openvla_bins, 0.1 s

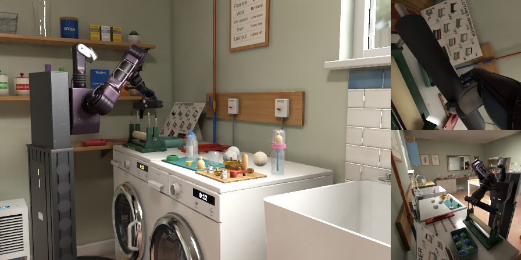R -265 -139 2099, 22 95 -20, 69 -1 72, 31, tips 14 17 104, 18 60 105, 3 62 105, -11 63 102, -22 61 91. Base. Camera 1157, 0 -100 -9

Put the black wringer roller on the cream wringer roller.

121 131 125 130 140 125 50 128 128 128 128 128 128 128 128 128 128 128 128 128 128 128 128 128 128
